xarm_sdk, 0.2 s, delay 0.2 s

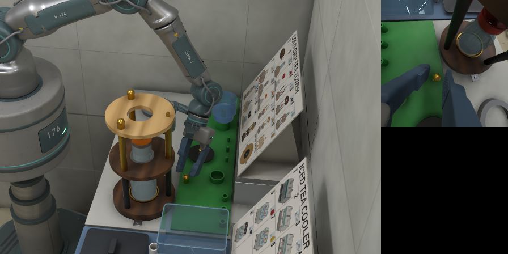R 571 58 55, -9 -50 -86, -99 16 1, 33. Base. Camera 1070 -1076 1213, -30 72 -63, 92 40 2
arm.set_servo_cartesian([570.6, 57.7, 54.9, 179.5, -30.3, -99.2])
arm.set_gripper_position(307)
base.move(0.0, 0.0, 0.0)

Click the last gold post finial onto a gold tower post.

arm.set_servo_cartesian([573.8, 57.1, 31.8, 179.6, -30.3, -99.2])
base.move(0.0, 0.1, 0.0)
